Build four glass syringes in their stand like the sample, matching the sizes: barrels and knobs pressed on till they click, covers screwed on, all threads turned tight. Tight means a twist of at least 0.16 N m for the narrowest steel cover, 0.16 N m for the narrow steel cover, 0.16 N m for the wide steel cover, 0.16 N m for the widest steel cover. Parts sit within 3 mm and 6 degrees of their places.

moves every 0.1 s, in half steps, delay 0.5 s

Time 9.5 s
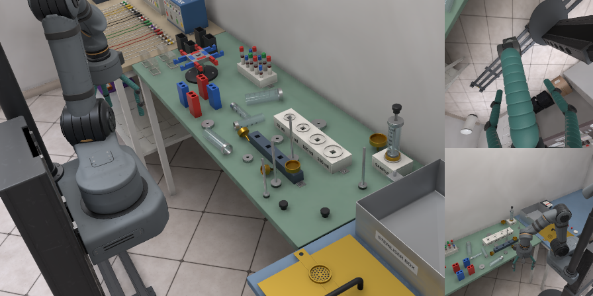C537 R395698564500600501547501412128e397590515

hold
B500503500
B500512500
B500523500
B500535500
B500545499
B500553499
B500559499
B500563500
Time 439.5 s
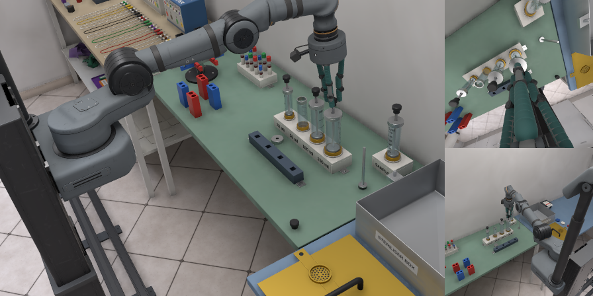C537 R552706569509600499568493427024e491638550

hold
hold
hold
hold
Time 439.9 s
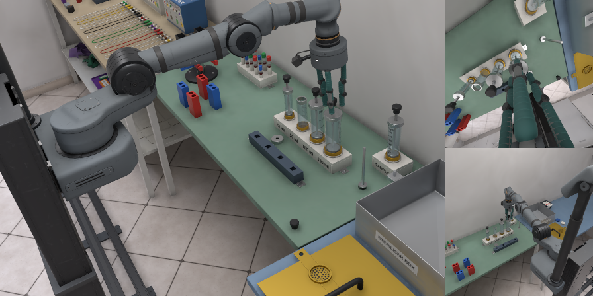C537 R552710568507600498568494427039e491640551

hold
R499480502
R497458501
R494446500
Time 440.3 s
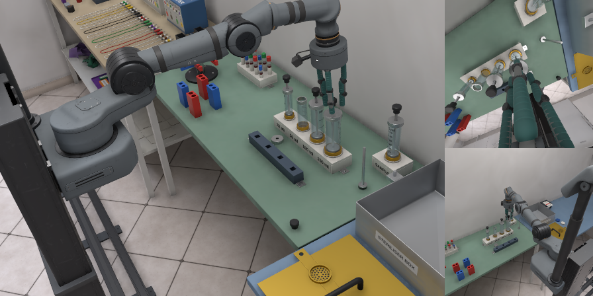C537 R552710569507600498568494427039e491640551

R494448500
R497454501
R500464500
R501480498
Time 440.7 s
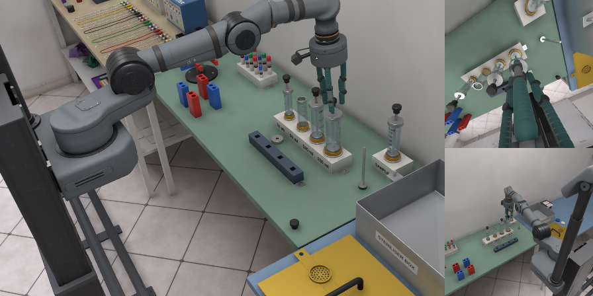C537 R552707569507600498568494427039e491639551

hold
R500500500
R499500502
hold
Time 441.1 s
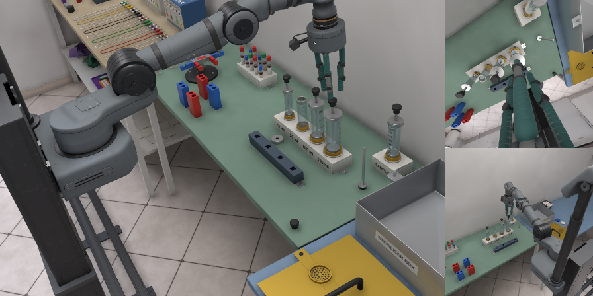C537 R551697569507600498568494427039e490631550

hold
B500496500
B500484500
B500467500
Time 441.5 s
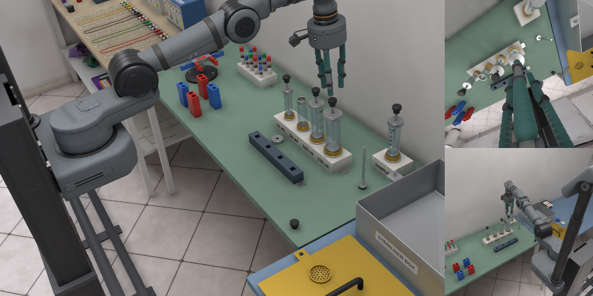C537 R551695569507600498568494427039e491630549

B500455500
B499451500
B499456500
B500468500
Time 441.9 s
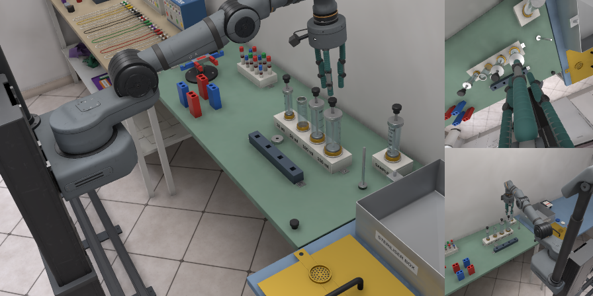C537 R551695568507600498568494427039e491630549

B500486500
hold
hold
hold
